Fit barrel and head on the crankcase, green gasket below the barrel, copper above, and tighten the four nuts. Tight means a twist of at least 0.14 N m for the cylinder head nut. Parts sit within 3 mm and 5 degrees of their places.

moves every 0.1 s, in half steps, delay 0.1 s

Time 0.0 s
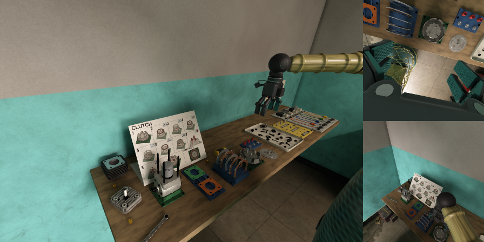C524 R610575449500600500581500559112e729516438

hold
R499496498
R499490498e500490500
R500482500e500480500
R498474501e500472500
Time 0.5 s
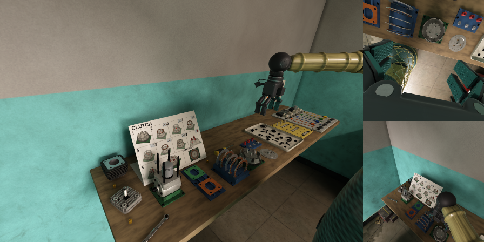C524 R610572449500600500581500559112e730514438

R498466499e500466500
R499458498e500460500
R499450498e500458500
R499450498e499456498
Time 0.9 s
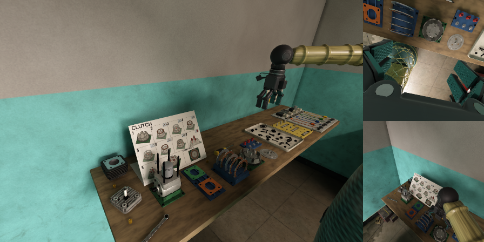C524 R610565449500600500581500559112e729508438

R499454498e499458498
R500458500e500460500
R500460500e500460500
R500462500e500460500
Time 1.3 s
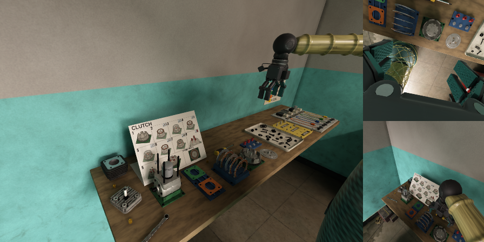C524 R610553449500600500581500559112e729496438

R499460498e500460500
R499462498e500462500
R499464498e500462500
R498460501e498460501
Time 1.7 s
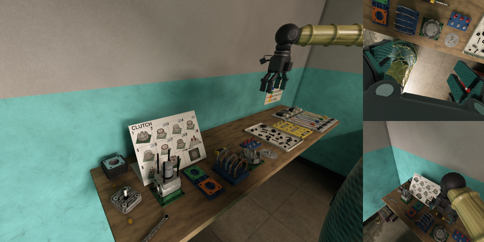C524 R610545449500600500581500559112e730488438

R498458501e498460501
R499462498e500462500
R499464498e500462500
R500460500e500460500
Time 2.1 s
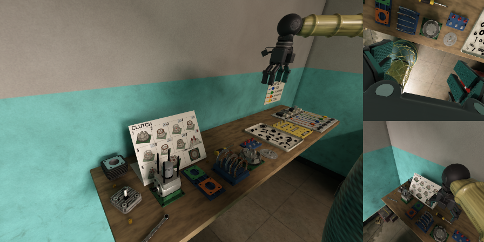C524 R610536449500600500581500559112e729479438

R500460500e500460500
R499460498e500460500
R499458498e500460500
R498458499e500460500
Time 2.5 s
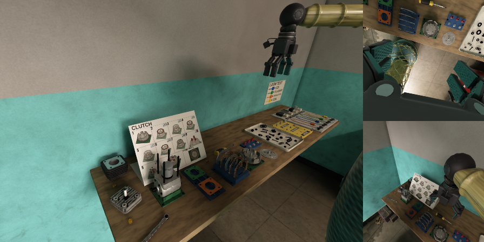C524 R610528449500600500581500559112e729472438

R498464499e499462502
R499460498e500460500
R500456500e500458500
R499458498e500458500
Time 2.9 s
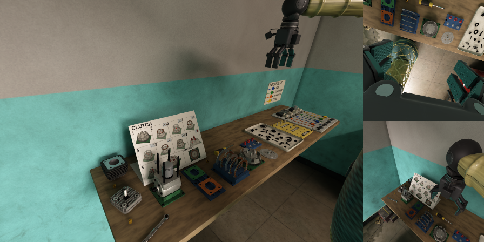C524 R610518449500600500581500559112e729461438

R499460498e500458500
R500460500e500460500
R500464500e501462502
R499472498e499464502
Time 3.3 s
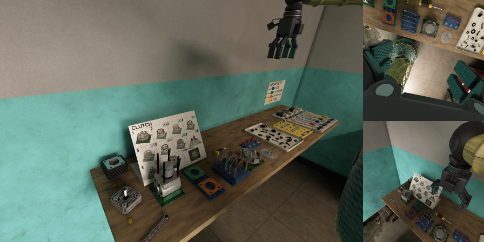C524 R610509449500600500581500559112e730452438

R498482499e499474502
R498490499
hold
R500498500
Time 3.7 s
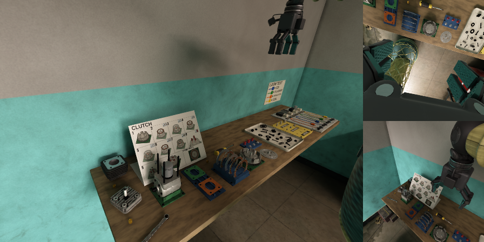C524 R610507449500600500581500559112e729449438

hold
hold
hold
B501500503
B502500512
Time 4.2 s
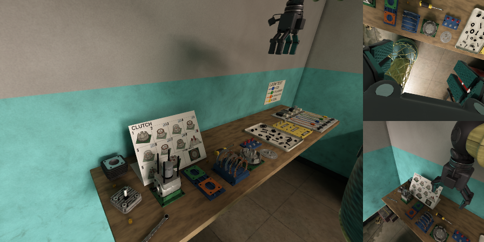C524 R610507449500600500581500559112e729449438

B503500525
R494500500 B505500537
B507500548
B509500557
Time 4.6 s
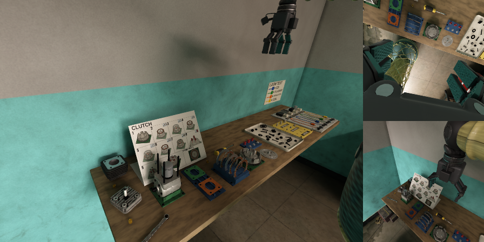C524 R599507447500600500576500564112e719449445

R496500499 B510501565
B511501570
R497498497 B511501573
B512501575
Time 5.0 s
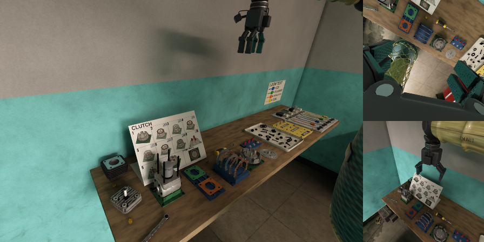C524 R568507439500600500562500578112e686449460

B512501575
B511501572
B510501567
B509501560
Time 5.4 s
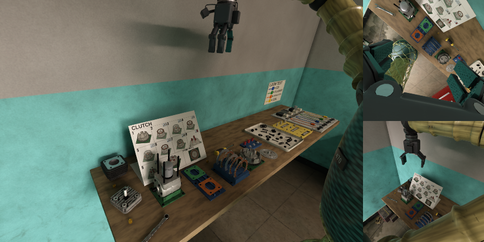C524 R531507419501600500541500591112e636448470

B508501552
B507500542
R502500499 B505500531
R504500501 B503500519
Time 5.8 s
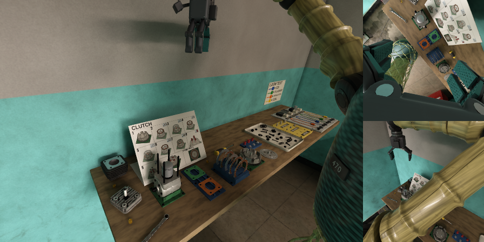C524 R512507403501600500527500596112e611448469

hold
R505498503
R504498501
hold
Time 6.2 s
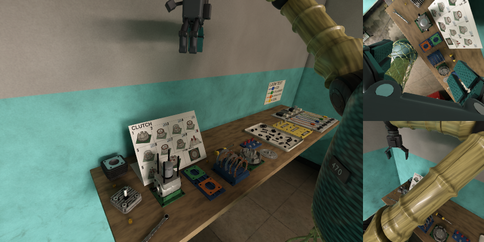C524 R511507401500600500525500597112e609449469

hold
R500476500500502500500
R503464503500504500492
R508516512500508500500
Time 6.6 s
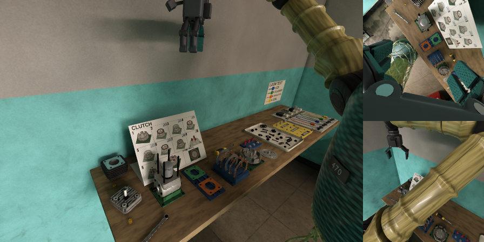C524 R510504401500600500526500597112e610448469

R510584520500512500500
R510614526500512500500
R510618528500514500500
R513614523500516500500
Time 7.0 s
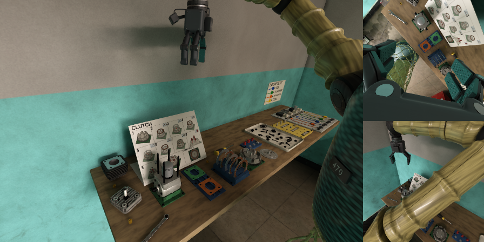C524 R513522406500600500534500594104e612457475

R514612521500516500500
R513612521500516500500e501538523
R511616524500518500500
R512616526501518502500
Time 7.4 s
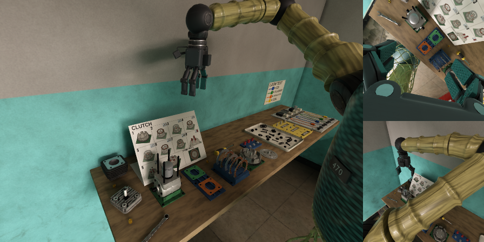C524 R516547411501600500546500589104e611466480

R512614526501518502500
R513612523500520500500
R511612524500520500500
R511614524502518501500
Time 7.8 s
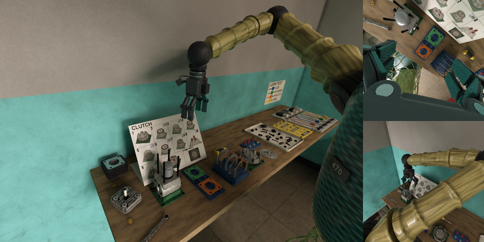C524 R518573417501600499558500581104e609475485

R514614525502518501500
R514614525501518502500
R511614524501518502500
R511612524500516500500
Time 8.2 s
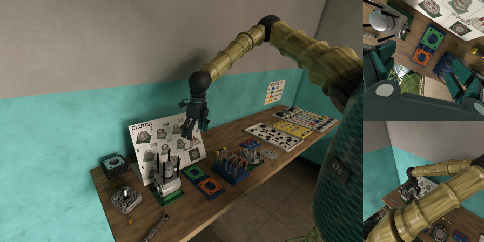C524 R521599423500600500569500572104e604484487

R511614524500516500500
R512612526501516502500e473552508
R511610524501514502500e473554508
R511604522501510502500e468550503
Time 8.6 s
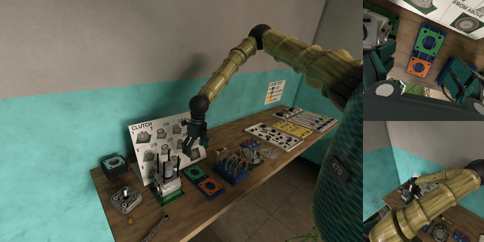C524 R523621428501600500577500564104e598492488

R509592516501508502500e466546500
R504572507501506502500
R501546502
R500520500500502500500
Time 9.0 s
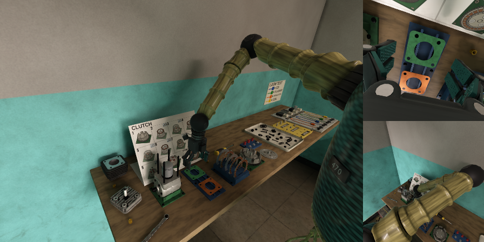C524 R525642431500600500581500559104e591501489

hold
R499498498
hold
hold
hold
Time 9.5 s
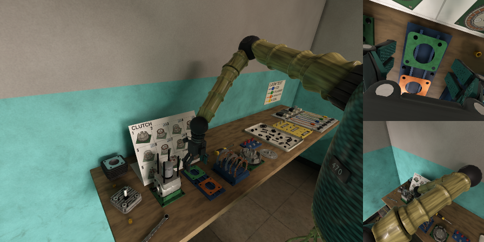C524 R525645431500600500581500558104e589503488

R499498498
hold
R499498498
R499498498
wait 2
R500516500500498500495
R500532500
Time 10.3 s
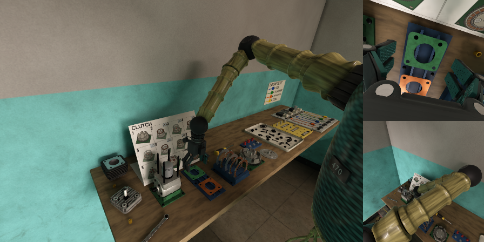C524 R525646431500600500581500559102e588503488

R502538499
R500534500
R502528499
R501522498
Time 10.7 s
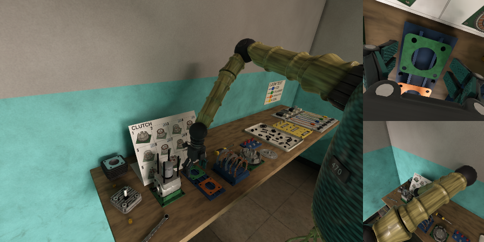C524 R525654431500600500581500559099e584507487

R499512498
hold
R500500500
hold
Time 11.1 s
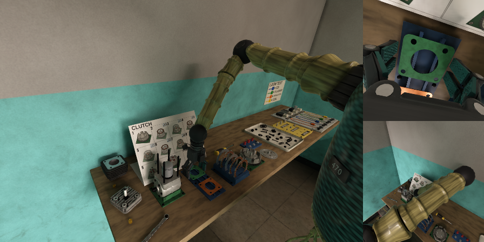C524 R525656431500600500581500559099e582508487

hold
hold
R499498498500498500488
hold
hold
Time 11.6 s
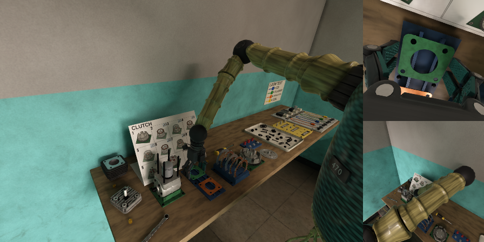C524 R525656431500600500580500560090e582508487

hold
R500484500e514500504
R500458500500500500497
R502426499
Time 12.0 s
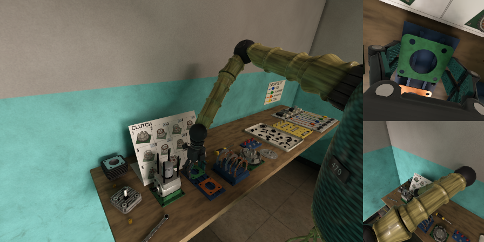C524 R525651432500600500580500560090e586506488

R501398498
R501384498e565450508
R501382498e569456509
R496382495e562458505
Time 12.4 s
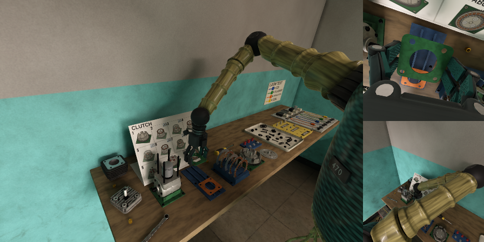C524 R525627431499600500580501559090e601496490

R491382492e550458500
R477388478502502499500e518454490
R456402459
R437426442
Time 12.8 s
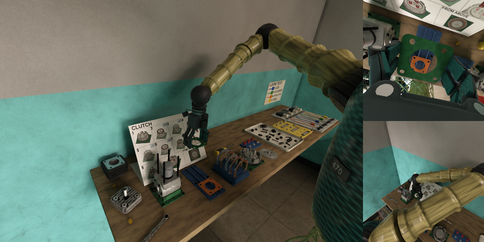C524 R520603427499600500581501559090e605485488

R421454430
R412476422
R410488420
R415498423498502501500
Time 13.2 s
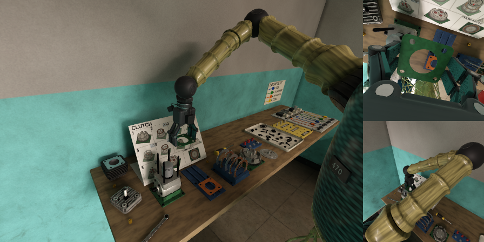C524 R502596411500600501581499559090e580475476

R426508432
R448520451
R477532478
R497532497
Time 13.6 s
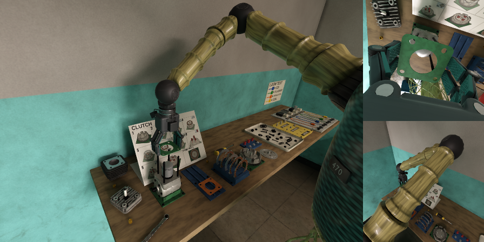C524 R490600400501600500581499558090e564475467

hold
hold
hold
R500500500
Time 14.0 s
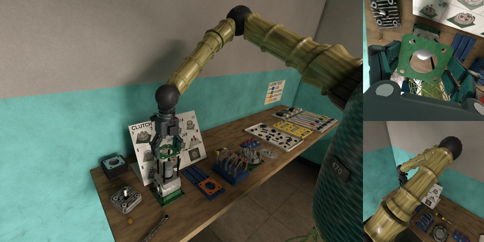C524 R490602401500600500581500558090e563476467

hold
hold
R502500501
hold
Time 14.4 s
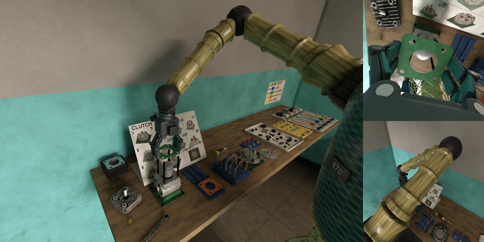C524 R490603401500600500581500558090e563476468

R500500500
hold
hold
R502512499500498500500
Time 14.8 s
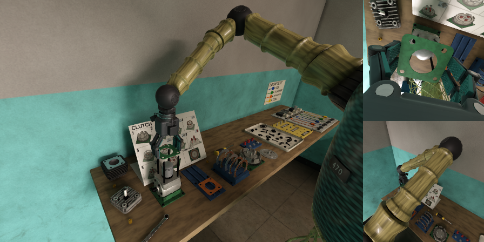C524 R490603401500600500581500558090e564476468

R505522496
R503524497
R501520498
R500520500
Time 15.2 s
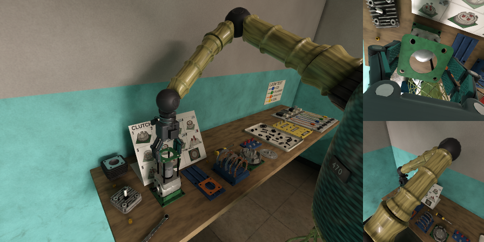C524 R491608401500600500581500559090e562478468

R500526500
R500538500
R500548500
R500554500
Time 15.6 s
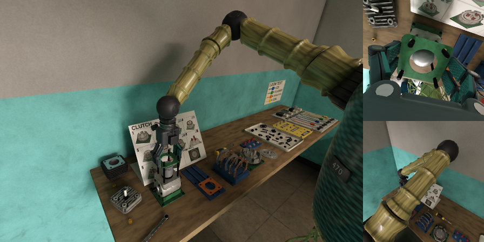C524 R491614401500600500581500559090e559481467

R500554500
R499552498
R499548498500498500500
R500534500
